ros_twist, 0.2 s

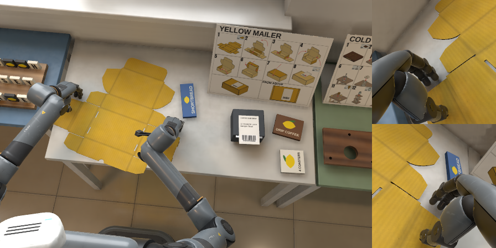R 546 -137 25, -10 4 -99, 96 -25 -10, 49, tips 17 14 124, 27 80 125, 6 80 124, -16 81 121. L 647 261 23, -10 3 -99, -96 26 11, 49, tips 17 -14 124, 27 -80 125, 6 -80 124, -16 -80 121. Base. Camera 88 -239 1298, 37 3 -93, 10 -99 1

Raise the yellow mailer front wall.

right_twist: {linear: {x: -0.003, y: 0.002, z: -0.017}, angular: {x: 0.00, y: 0.00, z: 0.00}}
right_gripper: {position: 0.050}
right_thumb: {thumb_x: 0.000, thumb_y: 0.000, thumb_z: 0.000}
right_index: {index_x: 0.000, index_y: 0.000, index_z: 0.000}
right_middle: {middle_x: 0.000, middle_y: 0.000, middle_z: 0.000}
right_ring: {ring_x: 0.000, ring_y: 0.000, ring_z: 0.000}
left_twist: {linear: {x: 0.001, y: -0.004, z: -0.020}, angular: {x: 0.00, y: 0.00, z: 0.00}}
left_gripper: {position: 0.050}
left_thumb: {thumb_x: 0.000, thumb_y: 0.000, thumb_z: 0.000}
left_index: {index_x: 0.000, index_y: 0.000, index_z: 0.000}
left_middle: {middle_x: 0.000, middle_y: 0.000, middle_z: 0.000}
left_ring: {ring_x: 0.000, ring_y: 0.000, ring_z: 0.000}
cmd_vel: {linear: {x: 0.000, y: 0.000}, angular: {z: 0.00}}
